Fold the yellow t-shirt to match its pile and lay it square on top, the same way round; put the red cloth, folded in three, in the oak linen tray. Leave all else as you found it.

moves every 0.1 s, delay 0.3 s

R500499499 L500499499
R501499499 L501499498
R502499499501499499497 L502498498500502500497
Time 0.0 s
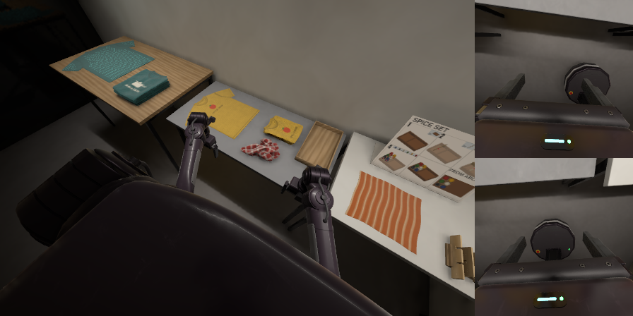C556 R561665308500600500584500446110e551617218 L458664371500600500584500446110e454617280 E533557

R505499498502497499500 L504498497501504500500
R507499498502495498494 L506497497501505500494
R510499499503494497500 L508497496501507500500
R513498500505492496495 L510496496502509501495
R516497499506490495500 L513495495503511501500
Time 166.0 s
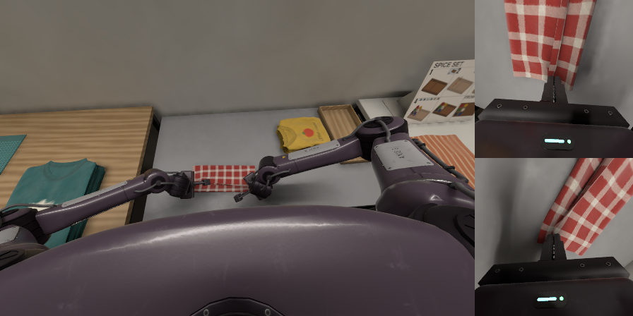C561 R516677312496594534441471575002e585573306 L445677312496594533504534406002e383583252 E494562

hold
hold
hold
hold
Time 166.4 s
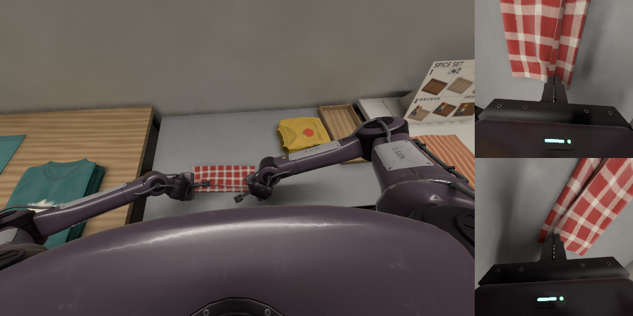C561 R516677311496594534441471575002e585573306 L446677310496594533504533406002e383583251 E494562

hold
R500498499500500500516 L501499498500500500516
R500495497 L501496497
R501493495500500500508 L501493495500500500508
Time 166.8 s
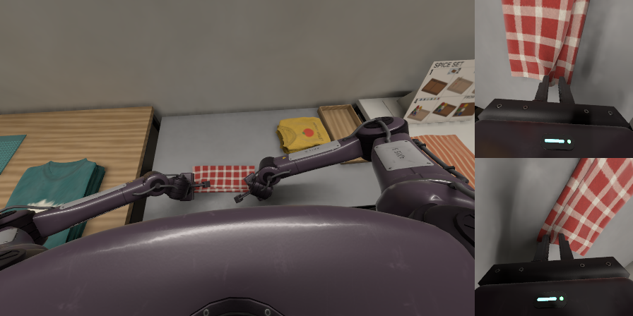C561 R516677311496594534441471575018e585573306 L446677310496594533504533406018e383583250 E494562

R501491495 L501491494
R501490496 L500491495
R501494498501500500500e499497502 L500494497
hold
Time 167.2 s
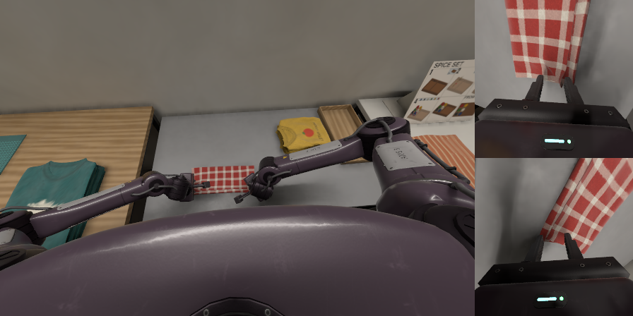C561 R516675310496594533441471575040e586573306 L446675309496594533504533406040e382582250 E494562

hold
R500499499
R500498498
R500495498500501501500 L501497499
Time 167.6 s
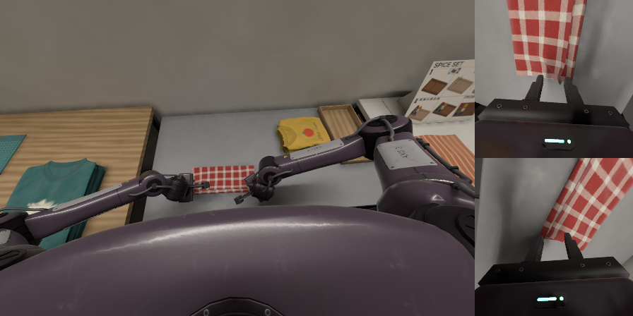C561 R516672309496594534441470575040e586572306 L446673308496594533504533406040e381582249 E494562

R501490498499502501500 L501493498
R501484497498504501500 L500488497
R501481497498506502500 L500485497
R501486501496508502500 L501485498
